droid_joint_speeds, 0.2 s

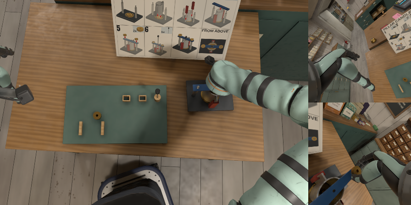R joints 94 88 -124 109 -142 90 -70, 375 -511 1008, -3 -1 -100, -1 -100 2, 23, tips 13 20 104, 20 55 105, 5 56 105. L joints 128 49 -87 95 123 -95 103, 468 30 1350, 0 0 -100, -100 0 0, 81, tips 13 10 103, 18 -89 104, 3 -90 105. Torso joints 358. Base. Camera 226 -174 1829, 21 -7 -98, -32 -95 0

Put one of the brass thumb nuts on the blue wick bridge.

[-0.04, -0.03, 0.01, -0.01, 0.00, -0.03, 0.04, 0.90, 0.000, 0.000, 0.000, 0.000, 0.000, 0.000, 0.000, 0.000, 0.000, 0.00, 0.00, 0.00, 0.00, 0.00, 0.00, 0.00, 0.00, 0.000, 0.000, 0.000, 0.000, 0.000, 0.000, 0.000, 0.000, 0.000, 0.000, 0.000, 0.000, 0.00]
